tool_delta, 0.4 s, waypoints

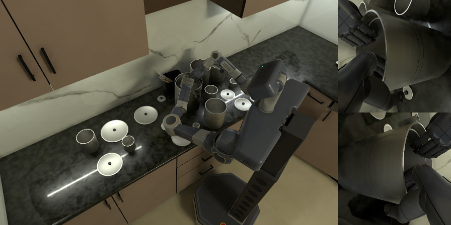R 175 1118 1257, -29 87 40, -66 13 -74, 21, tips 15 26 125, 21 62 124, 4 63 123, -12 64 120, -27 70 109. L 63 1116 1108, -47 87 15, -55 -16 -82, 19, tips 15 -26 125, 21 -61 124, 4 -60 123, -13 -61 119, -27 -70 109. Base. Camera 1321, -1 77 64, 100 2 0

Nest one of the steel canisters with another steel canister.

R501491502502501501487t500500500i500496499m500496498r500503501l500499500 L498507503498500499487t500499500i499509496m501496501r501498500l500500500 B500500500
